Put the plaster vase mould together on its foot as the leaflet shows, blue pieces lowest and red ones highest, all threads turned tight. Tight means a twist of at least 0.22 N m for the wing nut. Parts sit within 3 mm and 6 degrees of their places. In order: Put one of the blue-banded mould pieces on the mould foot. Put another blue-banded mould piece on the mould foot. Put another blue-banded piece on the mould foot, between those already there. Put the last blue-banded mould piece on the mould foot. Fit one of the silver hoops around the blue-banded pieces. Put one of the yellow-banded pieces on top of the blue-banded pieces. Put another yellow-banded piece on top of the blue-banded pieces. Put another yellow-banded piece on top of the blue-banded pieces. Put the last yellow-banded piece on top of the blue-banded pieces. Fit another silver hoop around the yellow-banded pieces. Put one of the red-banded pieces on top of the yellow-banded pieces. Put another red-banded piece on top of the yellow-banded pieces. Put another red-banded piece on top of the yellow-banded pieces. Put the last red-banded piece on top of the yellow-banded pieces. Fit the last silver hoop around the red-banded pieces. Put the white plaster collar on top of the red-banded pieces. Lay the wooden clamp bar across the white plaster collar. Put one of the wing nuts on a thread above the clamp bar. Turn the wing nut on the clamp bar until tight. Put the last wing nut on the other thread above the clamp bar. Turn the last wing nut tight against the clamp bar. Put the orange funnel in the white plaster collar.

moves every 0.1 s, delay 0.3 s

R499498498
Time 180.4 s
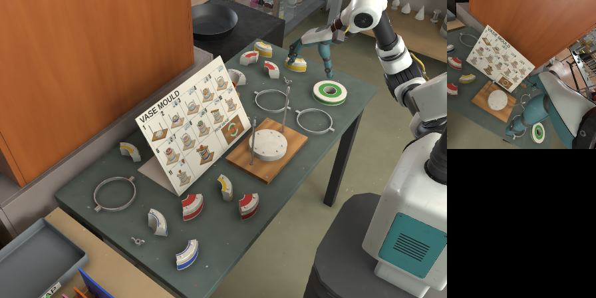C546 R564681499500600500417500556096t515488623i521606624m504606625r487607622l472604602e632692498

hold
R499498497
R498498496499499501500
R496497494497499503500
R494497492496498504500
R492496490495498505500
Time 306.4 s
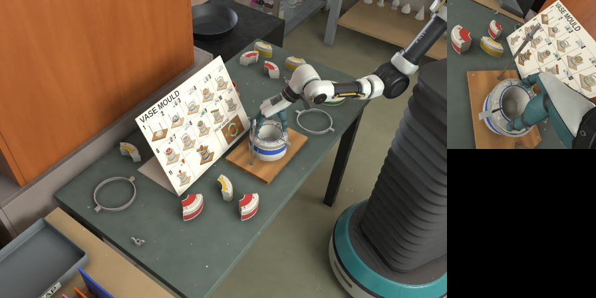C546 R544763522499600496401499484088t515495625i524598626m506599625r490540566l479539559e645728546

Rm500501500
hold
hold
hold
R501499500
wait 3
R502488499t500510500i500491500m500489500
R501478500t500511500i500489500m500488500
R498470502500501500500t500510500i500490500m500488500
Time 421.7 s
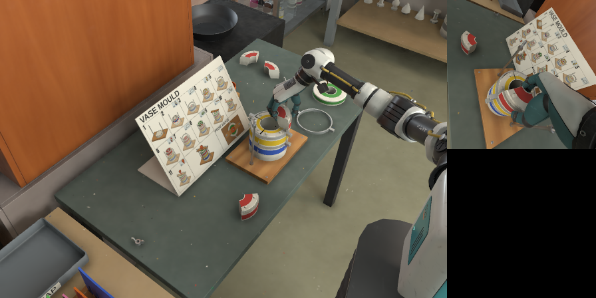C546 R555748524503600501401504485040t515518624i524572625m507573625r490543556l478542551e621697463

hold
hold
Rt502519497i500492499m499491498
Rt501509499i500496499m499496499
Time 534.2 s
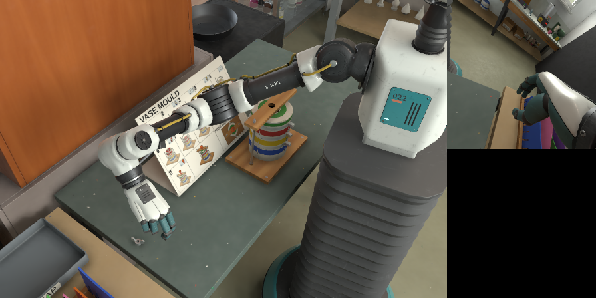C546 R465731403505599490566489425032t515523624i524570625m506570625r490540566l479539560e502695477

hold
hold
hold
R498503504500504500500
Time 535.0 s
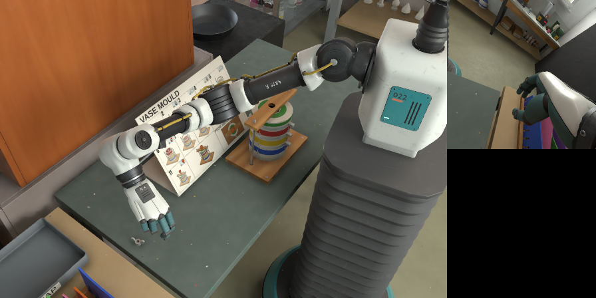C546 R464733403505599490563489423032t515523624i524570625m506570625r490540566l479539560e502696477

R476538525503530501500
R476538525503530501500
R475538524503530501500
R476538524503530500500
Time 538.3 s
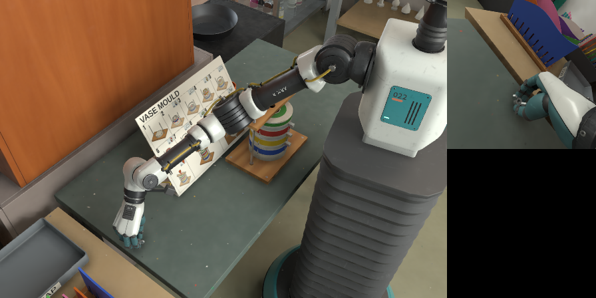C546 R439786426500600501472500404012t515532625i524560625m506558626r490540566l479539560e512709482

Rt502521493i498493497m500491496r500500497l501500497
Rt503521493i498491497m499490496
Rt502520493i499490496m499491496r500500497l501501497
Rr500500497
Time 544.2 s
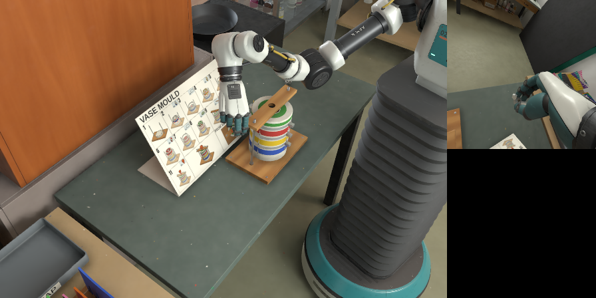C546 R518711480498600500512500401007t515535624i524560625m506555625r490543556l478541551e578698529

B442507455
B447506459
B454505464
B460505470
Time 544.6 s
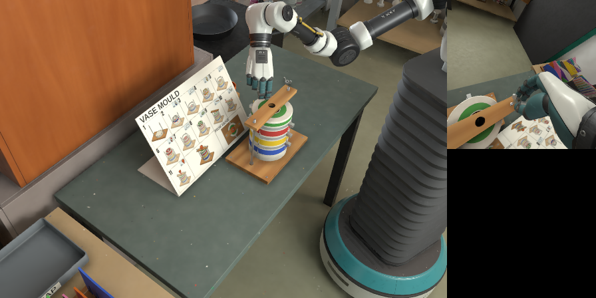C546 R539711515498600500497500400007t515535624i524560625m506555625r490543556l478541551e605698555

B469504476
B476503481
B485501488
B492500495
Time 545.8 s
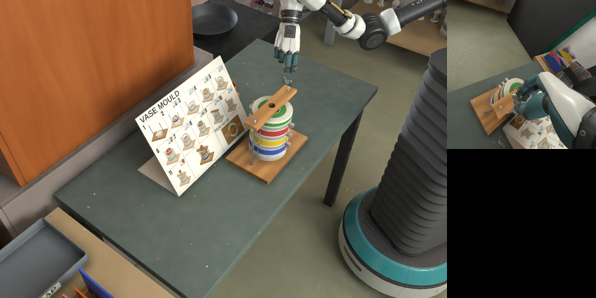C546 R557711541499600501486501401007t515535624i524560625m506555625r490543556l478541551e628698574

hold
hold
R502503500
R503510501
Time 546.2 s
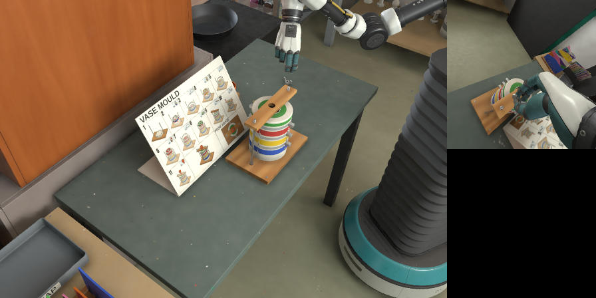C546 R558711542499600501486501401007t515535624i524560625m506555625r490543556l478541551e628698574

R504521503500499501500
R504528504499499501500
R503529504
R503523502
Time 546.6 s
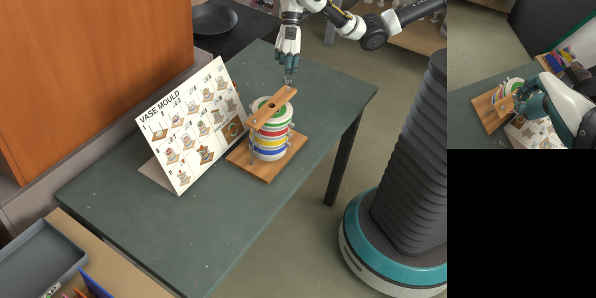C546 R558714542499600501486501401007t515535624i524560625m506555625r490543556l478541551e629699575

R502512500
hold
Rm500496498
R502498499
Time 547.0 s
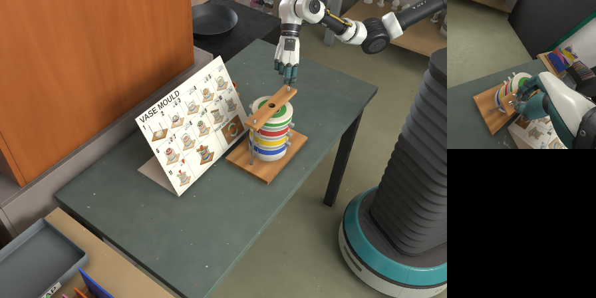C546 R558725543498600500487500401007t515535624i524560625m506555625r490543556l478541551e633705577

hold
hold
hold
hold
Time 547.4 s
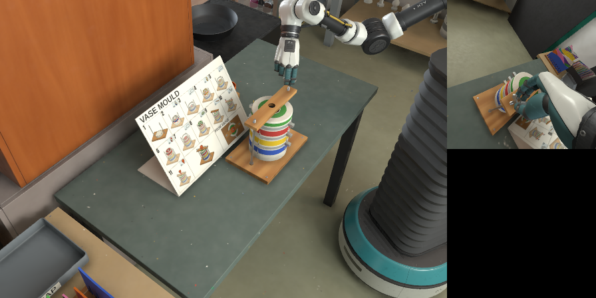C546 R558725543498600500487500401008t515536624i524560625m506556625r490543556l478541551e633705577

R502498500
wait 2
R502501499
R501505499500500501500
R501506499
R501504500
R502502500
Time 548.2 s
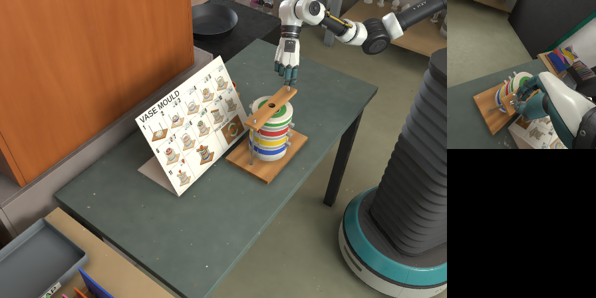C546 R559726543498600500487500401008t515536624i524560625m506556625r490543556l478541551e633705578

R502502500i497486494
R502502499
R501502499
hold
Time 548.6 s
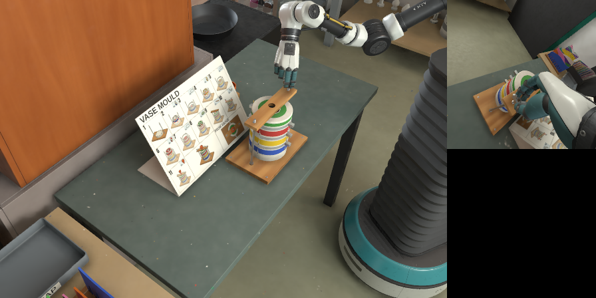C546 R559729543497600500487499401008t515536624i524560625m506556625r490543556l478541551e634706578

hold
R502499499
R502497499
hold
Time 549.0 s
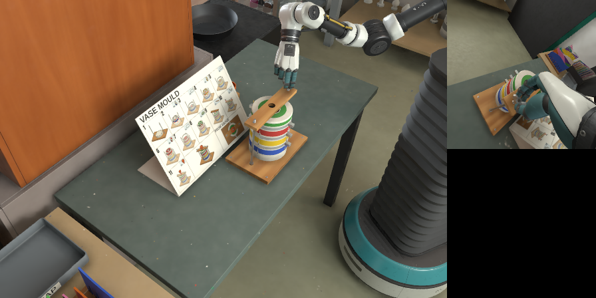C546 R558729543497600500487499401007t514535624i523559625m506556625r490543556l478541551e634707578

hold
R502499499
R502501499
R501501499t504518493i498487495m500496499
R500499500
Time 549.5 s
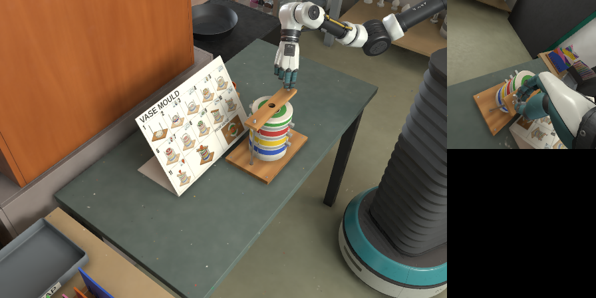C546 R559729543497600500487499401008t514535624i523559625m506556625r490543556l478541551e634707578

R500498499
hold
R502498498
hold
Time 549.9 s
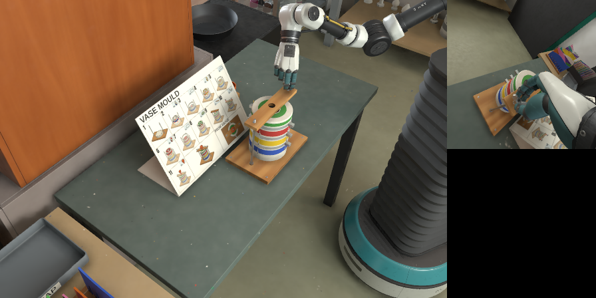C546 R558730543497600500487499401008t514535624i524559625m506556625r490543556l478541551e634707578

R503498499
hold
R503498500
R502498501
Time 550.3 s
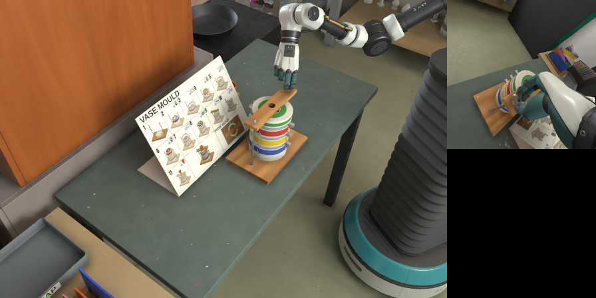C546 R558730543497600500487499401008t515535624i524559625m506556625r490543556l478541551e634707577

hold
R501498501
R500498500
hold
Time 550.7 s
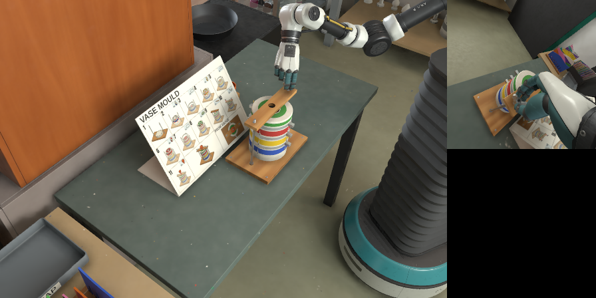C546 R559730543497600500487499401008t515535624i524560625m506556625r490543556l478541551e634707578

R501499499
R502499499
hold
hold
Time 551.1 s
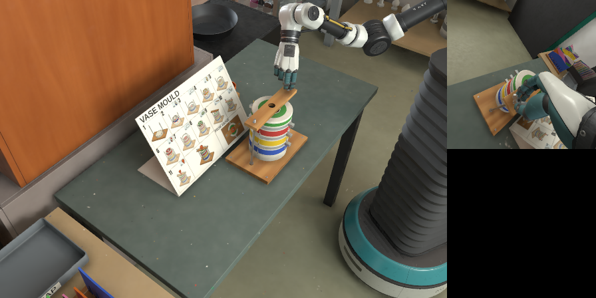C546 R558730543497600500487499401008t515535624i524560625m506556626r490543556l478541551e634707578

R502500499
hold
R502501499
R501500499500502500500
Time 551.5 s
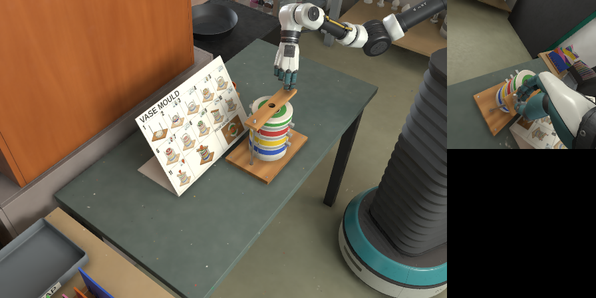C546 R559730543497600500487499401008t515535624i524560625m506556625r490543556l478541551e634707578

R502500500500510500500
R502499500500521500500
R502499500500530500500
R502499500500535500500t505518494m499494498
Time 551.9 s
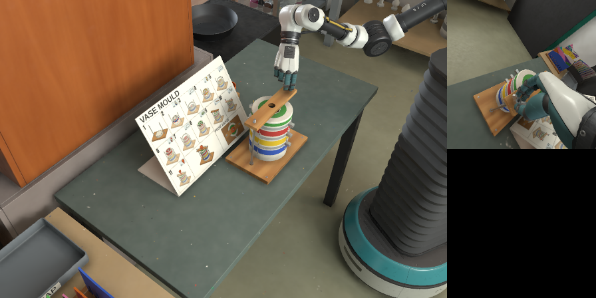C546 R559731543497600500482499402008t514535624i524559625m506556625r490543556l478541551e635708578

R502499500500534501500
R502499500500529501500t504513496i498490496m500496498
R501499500500518500500t501505499i499497499m501499499
Rt499499500i500501500m501502500
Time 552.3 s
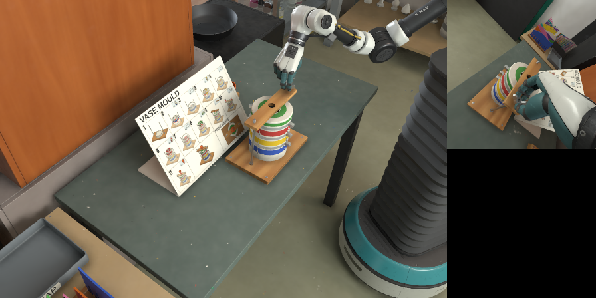C546 R559731543497600501442499418008t514535624i524559625m506556626r490543556l478541551e643716577

Rt500497500i500503500m500504500
Rt500495499i500505500m500505500
R502498499t500483499i501517500m500517499r500499502l500500503
Rt501486500i500516500m500517500r500498506l500499503
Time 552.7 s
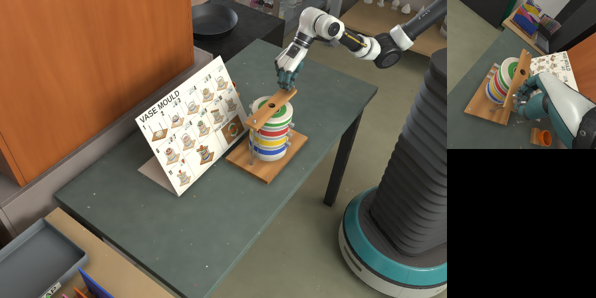C546 R559731543498600501430499429012t514533624i524561625m506557625r490543556l478541551e645718575

Ri499509500m500513500r500499504l501498506
Ri499501500m500505500
Rm500501500r500500502l500500503
R501498499l500500502
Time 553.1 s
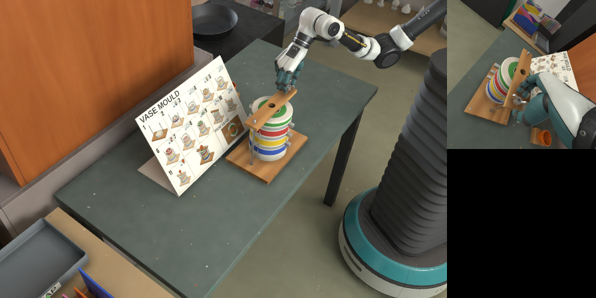C546 R559731543498600501430499428041t515520624i525577625m506573625r490541560l478541554e645718575

R498497495500500499500r500500502l500500502
R496497491499500498500r500500502
R500497486r500500502
R504498484r500500502
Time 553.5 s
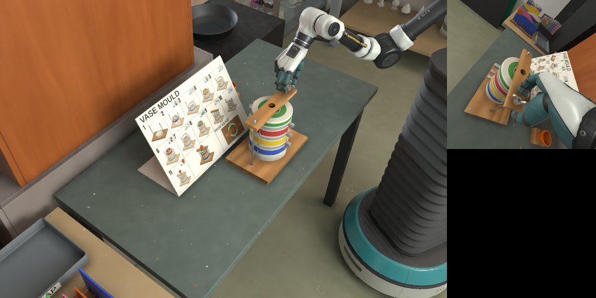C546 R559731543498600501430499428043t515518624i524576625m506576625r490541563l478540558e644718574

R503498483
R498498484r500499501
R492499486r500499501
R488498489
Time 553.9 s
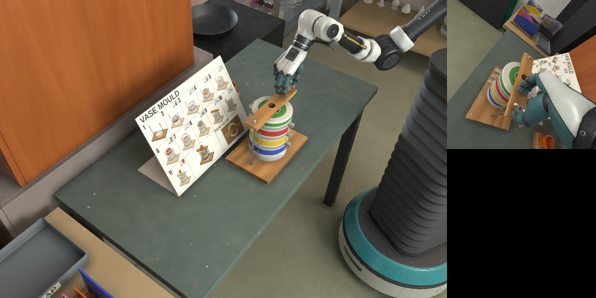C546 R558731538500600500430500428043t515518624i524576625m506576625r490541565l478540559e644717571

R485499496500500500500t501505500
R484498502t500506500
R486498509t498507499
R489498515t494507499
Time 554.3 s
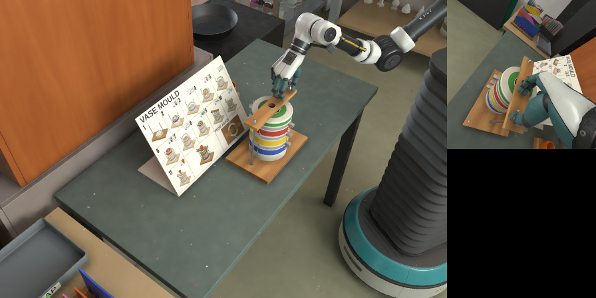C546 R554731533500600500430500428047t517514625i524576625m506576625r490540566l478540559e641713565

R496499518t494505499
R502499519t492503500
R510499517t492500500
R515499513t492497500
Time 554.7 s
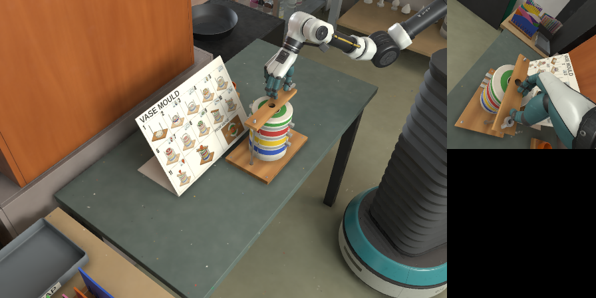C546 R550731537500600500430500429039t520522624i524576625m506576625r490540566l478540559e638711568

R519500506t496494500
R519499498t499493501
R517499490t502493501
R513498485t503494501
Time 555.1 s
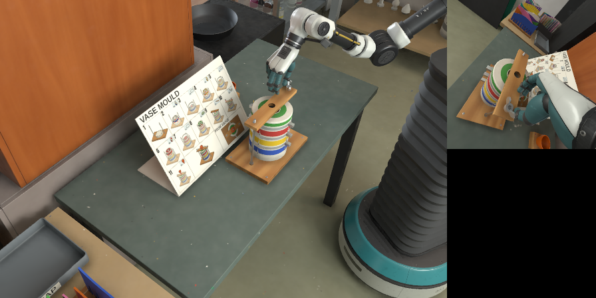C546 R554731542500600500430500429037t510524623i524576625m506576625r490540566l478540559e641715573

R506499483t505495501
R500498482t506497501
R494498484t507500500
R489498487t507503500
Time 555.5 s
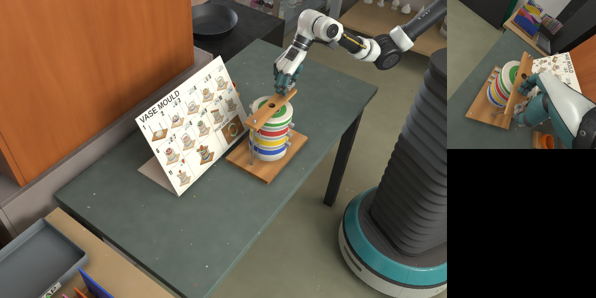C546 R559731538500600500430500428045t509516624i524576625m506576625r490540566l478540559e644717570

R485498494t506505500
R484498500t504508500
R485498507t501509499
R488498512t497509499
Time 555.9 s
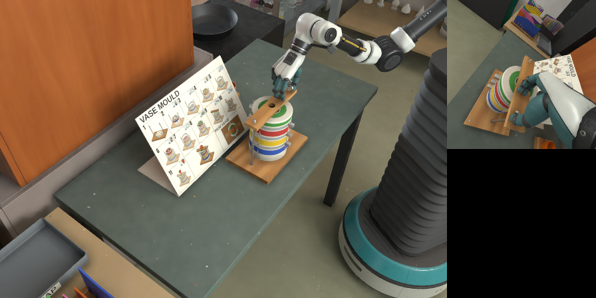C546 R555731533500600500430500428050t517511625i524576625m506576625r490540566l478540559e641714565

R493498517t494508499
R499498519t492505500
R506499519t490501500
R512500516t489497500
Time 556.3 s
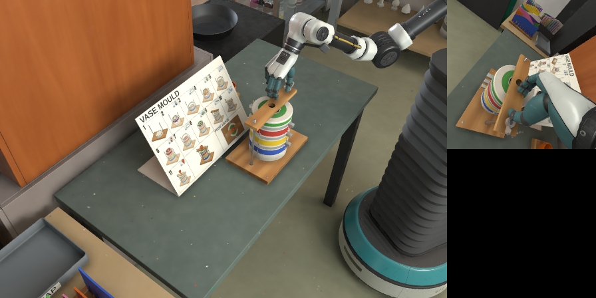C546 R550731535500600500430500429041t523520624i524576625m506576625r490540566l478540559e639711566

R517500510t489492501
R519500503t493489501
R518499494t497490501
R515498489t501492501
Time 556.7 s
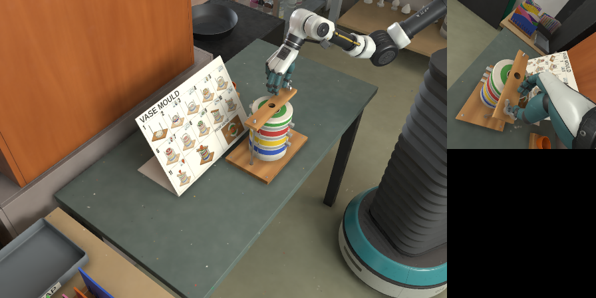C546 R552731541500600500430500429033t514528623i524576625m506576625r490540566l478540559e640713571

R510498490t503494501
Rt505496501
Rt507498500
Rt507501500
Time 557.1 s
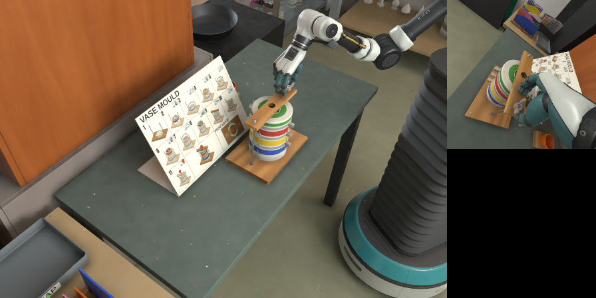C546 R559731540500600500430500428045t508516624i524576625m506576625r490540566l478540559e644717571

Rt506503500
R501498495t504504500
R500498488t503505500
R497498483t503506500
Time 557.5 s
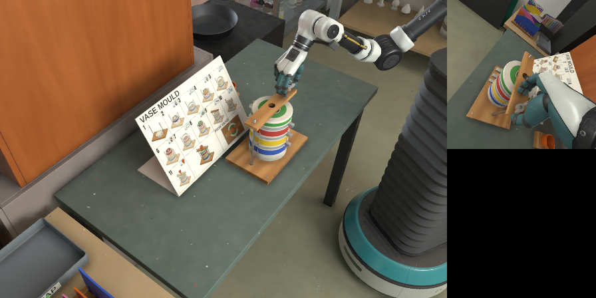C546 R559732539500600500430500428048t514513624i524576625m506576625r490540566l478540559e644717571

R492498484t502507500
R488498488t501508499
R485498495t500508499
R485498501t499508499
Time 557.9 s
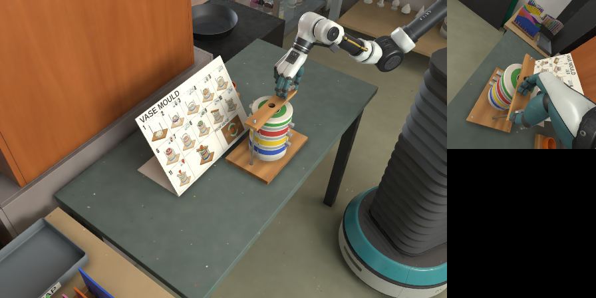C546 R557732534500600500430500428047t517514625i524576625m506576625r490540566l478540559e643716566

R486498508
R490498513t497505499
R495498516t496503500
R502499517t494502500
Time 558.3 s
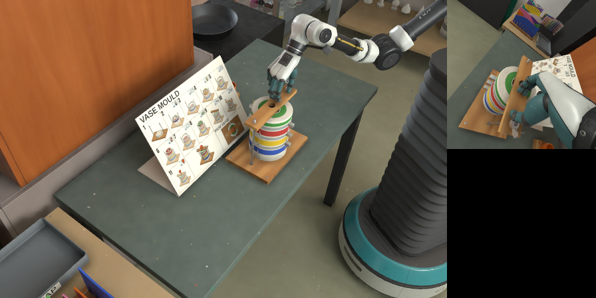C546 R551732534500600500430500428041t519520624i524576625m506576625r490540566l478540559e639712566

R508499517t493499500
R514500514t493496500
R518500508t495493500
R520500500t497492501
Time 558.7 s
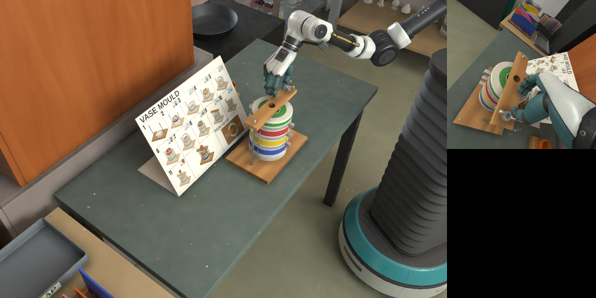C546 R551731540500600500430500429035t517526624i524576625m506576625r490540566l478540559e639712570

R518499493t500492501
R514499486t502493501
R508499483t504495501
R502499482t505497501
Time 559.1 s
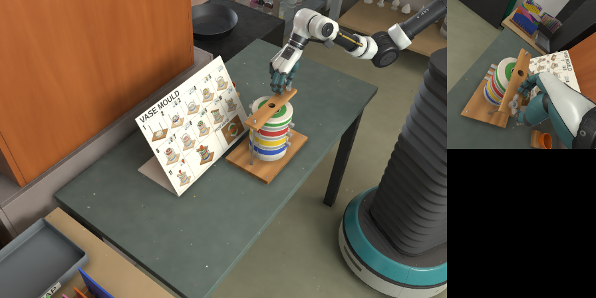C546 R556732542500600500430500429040t510521624i524576625m506576625r490540566l478540559e642716573

R495498483t506500500
R490498487t507502500
R486498491t506505500
R484498498t505508500
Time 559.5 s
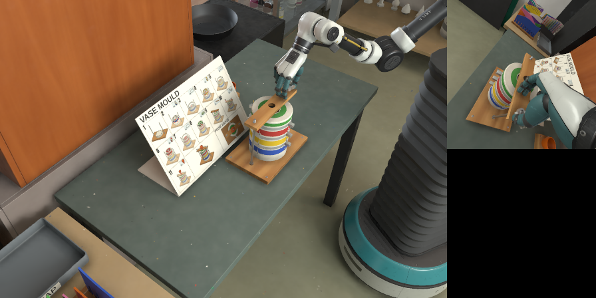C546 R558732536500600500430500428048t511513625i524576625m506576625r490540566l478540559e644717569

R484498504t502510499
R487498511t498510499
R491498516t495505499i500499500m500499500
R498498519t494508499i499495500m500495499r500500499l501500499
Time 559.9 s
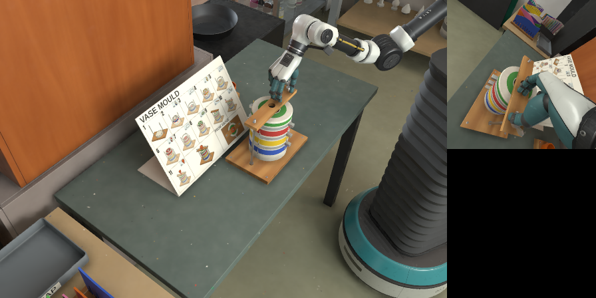C546 R552732534500600500430500428047t522514625i524576625m506576625r490540566l478540559e640712565

R504499519t493497500i500500501m500500501r500500501l501500501
R511500516t492493501i500501500m500501500
R515500512t490488502r500500501
R519500506t492484502m500501500
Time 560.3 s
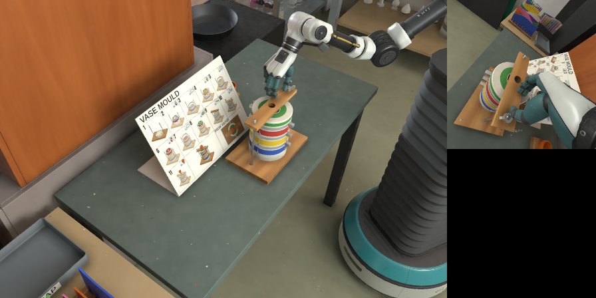C546 R551732539500600500430500429030t522528623i523573625m506573625r490540566l479540559e639712570

R520500498t496485501
R516499489t500491500
R510499483
R505499485t504500501
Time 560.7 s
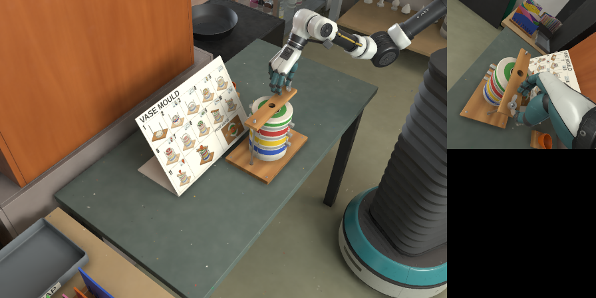C546 R556732542500600500430500429045t510516624i524575625m506575625r490540567l479539560e643716573

R502499491t504503501
Rt503506500
Rt502506499
Rt502507499
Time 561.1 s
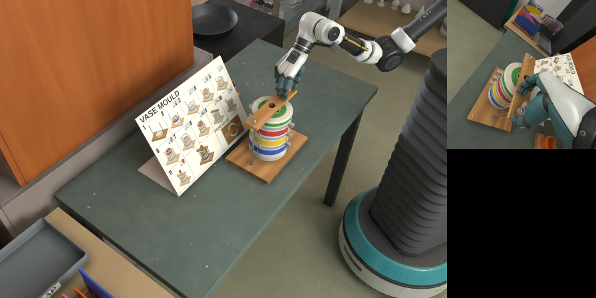C546 R559732537500600500430500428048t513512625i524575625m506575625r490540567l479539560e645717569

R501499500t502506499
Rt501502500
hold
Rm499500500
